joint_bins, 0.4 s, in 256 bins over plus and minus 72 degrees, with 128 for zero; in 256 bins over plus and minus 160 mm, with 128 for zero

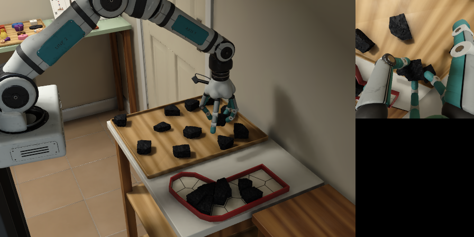R joints -5 47 80 1 53 18, 690 58 98, 0 1 -100, 97 -24 0, 48, tips 0 -31 147, 106 -34 135, 19 25 147, -20 27 147, -109 -35 133. Torso joints 680. Base. Camera 217 -1089 849, 23 82 -52, 96 -29 -3

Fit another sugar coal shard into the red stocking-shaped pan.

146 131 123 128 130 135 53 128 128 128 128 128 128 128 128 128 128 128 128 128 128 128 128 128 128 128
